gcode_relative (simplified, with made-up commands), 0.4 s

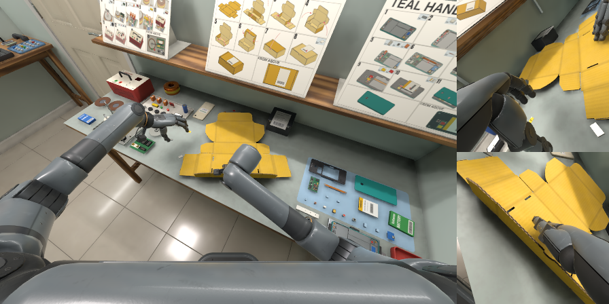R 423 -33 841, -33 -6 -94, 93 11 -34, 28, tips 58 103 74, 33 143 97, 6 153 101, -22 146 96. L 646 238 881, 13 -17 -98, -52 83 -21, 78, tips 17 1 124, 28 -94 124, 6 -94 124, -17 -94 121. Base. Head 0 54. Camera 123 0 1469, 58 0 -81, 0 -100 0

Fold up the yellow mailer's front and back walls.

T1 G91 G1 X-0.5 Y-0.3 Z-9.6 A0.0 B0.0 C0.0 S28.0
T2 G91 G1 X0.0 Y0.0 Z0.0 A0.0 B0.0 C0.0 S78.9
